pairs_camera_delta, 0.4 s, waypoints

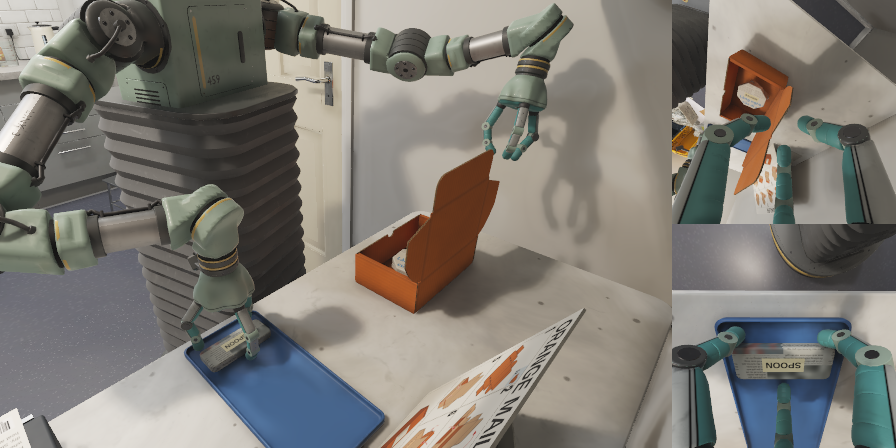R -180 196 707, 1 87 49, 96 -14 23, 90, tips 0 -57 147, 44 25 147, -45 26 147. L 351 -150 841, -22 94 25, 93 13 35, 37, tips 0 26 146, 23 -13 147, -23 -13 147. Base. Camera 538, -1 -87 -49

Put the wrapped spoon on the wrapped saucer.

R: position x=+0 y=+3 z=+2 rotation rx=+0.0 ry=+0.1 rz=-0.1 grip=-6 thumb thumb_x=+0 thumb_y=+6 thumb_z=+0 index index_x=-2 index_y=-1 index_z=+0 middle middle_x=+3 middle_y=-1 middle_z=+0 | L: position x=+0 y=+0 z=+0 grip=+1 thumb thumb_x=+0 thumb_y=+0 thumb_z=+0 index index_x=+0 index_y=+0 index_z=+0 middle middle_x=+0 middle_y=+0 middle_z=+0 | base forward=+0 left=+0 turn_left=+0.0
